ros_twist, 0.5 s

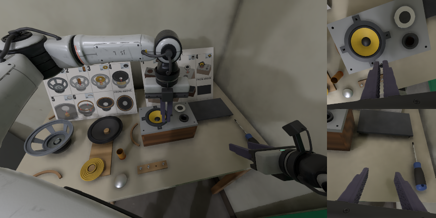R 444 -175 113, 59 26 -77, 41 -91 0, 60. L 446 114 164, -1 0 -100, 35 -94 0, 7. Base. Head 18 46. Camera 147 25 536, 66 22 -72, 31 -95 0

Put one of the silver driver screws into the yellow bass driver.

right_twist: {linear: {x: 0.000, y: 0.000, z: 0.000}, angular: {x: 0.00, y: 0.00, z: 0.00}}
right_gripper: {position: 0.060}
left_twist: {linear: {x: 0.123, y: 0.000, z: -0.030}, angular: {x: 0.00, y: 0.00, z: 0.14}}
left_gripper: {position: 0.000}
cmd_vel: {linear: {x: 0.000, y: 0.000}, angular: {z: 0.000}}
head: {pan: 0.00, tilt: 0.00}
